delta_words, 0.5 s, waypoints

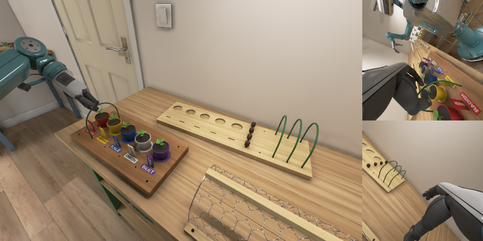R 446 180 103, 0 100 0, 46 0 89, 96, tips 15 -12 123, 21 106 124, 4 106 125. L -294 289 439, 30 93 20, -81 14 56, 5, tips 18 -32 107, 19 -60 108, 6 -43 67. Base. Head 27 37. Camera 419, 0 61 79, 100 0 0

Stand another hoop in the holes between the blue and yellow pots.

L right 4 up 21 open 1t500501500i500498500m500500507 E499500
